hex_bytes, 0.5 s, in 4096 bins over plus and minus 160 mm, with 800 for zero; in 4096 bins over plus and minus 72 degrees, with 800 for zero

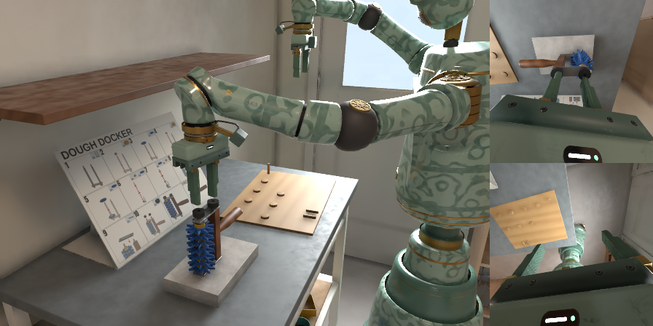R 189 190 1359, 0 100 0, 36 0 93, 110. L -86 347 726, 1 100 -1, -65 0 -76, 37. Base. Camera 552, 0 36 93, 100 1 0

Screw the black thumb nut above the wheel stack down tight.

80080080080080080000082F8EB7FA8047F8230AA0800800800
